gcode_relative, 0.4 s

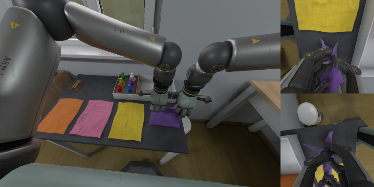R 415 -170 135, 0 0 -100, -100 5 0, 0, tips 0 9 139, 23 -4 141, 0 20 146, -23 -9 142. L 422 -54 133, -1 0 -100, 100 -6 -1, 0, tips 0 16 143, 23 5 141, 0 0 145, -23 11 141. Base. Head 5 48. Camera 133 5 569, 66 6 -75, 9 -100 0

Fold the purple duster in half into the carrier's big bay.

T1 G91 G1 X21.5 Y8.5 Z31.5 A-0.3 B-2.5 C1.6 S0.0
T2 G91 G1 X17.9 Y9.8 Z31.4 A-0.2 B-2.4 C1.7 S0.0
